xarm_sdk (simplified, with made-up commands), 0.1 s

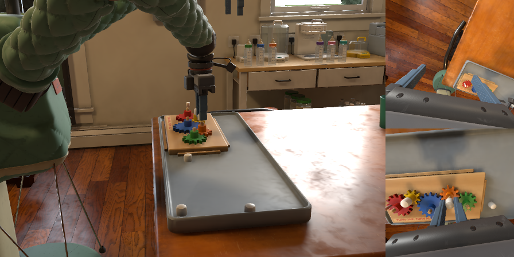R 553 -272 101, 0 0 -100, 1 -100 0, 20. L 786 88 367, 0 0 -100, 0 -100 0, 110. Camera 253 -1308 420, 24 92 -32, 96 -26 -3
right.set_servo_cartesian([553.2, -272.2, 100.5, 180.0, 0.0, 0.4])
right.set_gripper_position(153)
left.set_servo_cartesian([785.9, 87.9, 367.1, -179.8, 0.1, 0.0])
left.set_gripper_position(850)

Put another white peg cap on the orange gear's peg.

right.set_servo_cartesian([554.4, -272.0, 97.0, 179.9, -0.1, 0.4])
right.set_gripper_position(3)
left.set_servo_cartesian([785.9, 88.0, 367.1, -179.8, 0.1, 0.0])
